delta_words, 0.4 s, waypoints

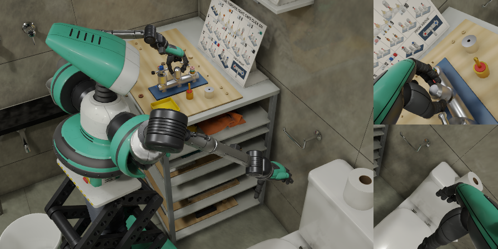R 233 1112 930, 0 100 0, 78 0 63, 96, tips 15 -12 123, 21 106 124, 4 106 125, -13 107 122, -28 104 102. L -81 1106 1604, -1 100 -1, -94 -1 -33, 32, tips 15 -23 125, 24 -70 125, 6 -70 126, -10 -40 65, -22 -40 57. Base. Camera 2045, -2 67 75, 100 4 0

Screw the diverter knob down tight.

R right 0 L left 1 away 2 tipaway 1 ccw 48 open 1t500500500i500500500m500500500r500500500l500500500 B500500500
